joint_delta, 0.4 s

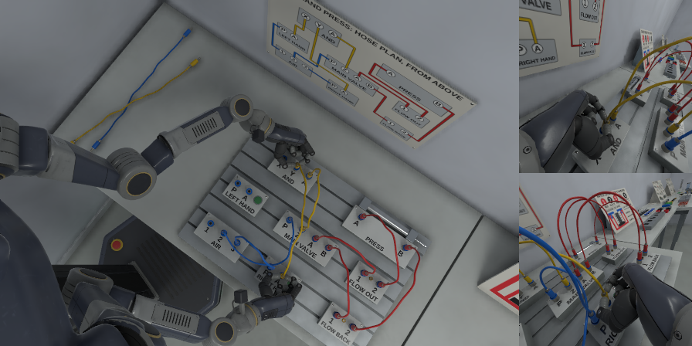R joints 65 -32 -9 103 58 -45 -26, 363 -283 66, 58 44 -68, 62 -78 2, 2, tips 18 34 106, 19 57 108, 6 45 63, -10 43 56, -22 42 51. L joints -32 38 47 41 35 -57 -33, 569 -83 68, -22 -69 -68, -94 34 -4, 2, tips 18 -34 107, 19 -57 107, 7 -45 62, -10 -43 56, -22 -42 51. Torso joints 717. Base. Camera 329 -223 1237, 12 16 -98, 79 -61 0

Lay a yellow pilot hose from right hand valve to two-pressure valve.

R499500499492504506492498t502524484i504478484m500500501r500500500l500500500 L505501501487504506489498t502476484i504521485m500500501r500500500l500500500 B500500500
